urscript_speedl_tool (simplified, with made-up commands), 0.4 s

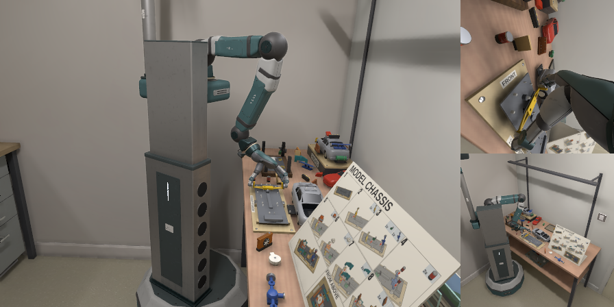R 163 497 1106, 0 80 -60, 100 0 0, 96, tips 17 -24 117, 22 113 120, 4 113 123. Base. Camera 539, 1 32 95, 100 -3 0

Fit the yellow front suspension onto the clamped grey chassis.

speedl(in_tool([0.009, 0.000, 0.013, 0.00, 0.00, 0.00]), a=5)
rq_move(0)
set_thumb([0.000, 0.000, 0.000])
set_index([0.000, 0.000, 0.000])
set_middle([0.000, 0.000, 0.000])
set_base([0.000, 0.000, 0.000])
